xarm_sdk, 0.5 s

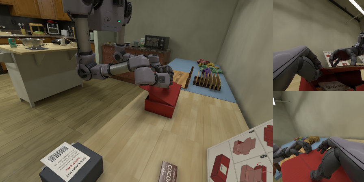R 392 -26 990, -18 83 -53, 93 32 18, 65, tips 13 8 125, 24 88 126, 5 89 125, -15 89 122, -36 87 110. L 417 80 978, 22 -85 -48, -70 21 -69, 0, tips 11 -35 124, 20 -46 121, 5 -55 122, -12 -60 121, -30 -54 109. Base. Camera 445 -723 1241, -24 87 -44, 95 30 7
right.set_servo_cartesian([392.0, -25.5, 990.3, 161.8, -55.8, 124.0])
right.set_gripper_position(576)
right.move_thumb(13.4, 8.3, 124.5)
right.move_index(24.3, 88.2, 125.6)
right.move_middle(5.0, 88.5, 125.1)
right.move_ring(-14.5, 88.7, 121.6)
right.move_little(-36.5, 87.2, 109.6)
left.set_servo_cartesian([417.4, 80.3, 977.6, -125.2, -32.8, -144.5])
left.set_gripper_position(4)
left.move_thumb(10.8, -35.0, 124.2)
left.move_index(20.4, -46.1, 121.2)
left.move_middle(5.0, -54.6, 122.0)
left.move_ring(-12.0, -60.4, 121.2)
left.move_little(-29.5, -54.0, 109.3)
base.move(0.0, 0.0, 0.0)

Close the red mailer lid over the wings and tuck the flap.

right.set_servo_cartesian([390.0, -25.0, 1011.1, 161.0, -55.3, 124.4])
right.set_gripper_position(706)
right.move_thumb(10.9, -5.8, 122.6)
right.move_index(23.9, 87.7, 125.6)
right.move_middle(5.0, 88.7, 125.1)
right.move_ring(-14.2, 88.9, 121.6)
right.move_little(-36.6, 88.2, 109.5)
left.set_servo_cartesian([417.8, 80.9, 977.8, -125.8, -33.4, -143.8])
left.set_gripper_position(0)
left.move_thumb(27.7, -71.0, 105.2)
left.move_index(19.5, -40.0, 118.1)
left.move_middle(5.0, -45.6, 117.2)
left.move_ring(-12.0, -53.2, 118.2)
left.move_little(-29.9, -53.9, 109.3)
base.move(-0.1, 0.0, 0.0)
